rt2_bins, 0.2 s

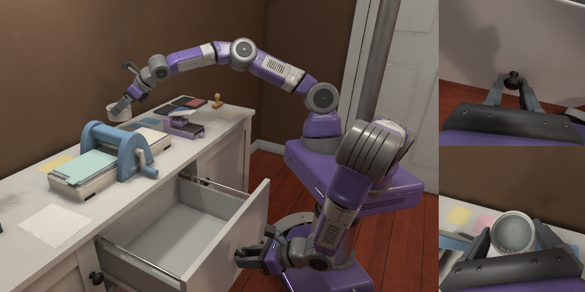R 743 -381 916, 71 -22 -67, -30 -96 0, 88. L 433 203 656, 65 -57 -50, -66 -75 1, 35. Camera 660 824 1352, -22 -86 -47, -97 25 0

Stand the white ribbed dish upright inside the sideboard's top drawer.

0 128 128 128 128 128 128 43 128 128 128 128 128 128 255
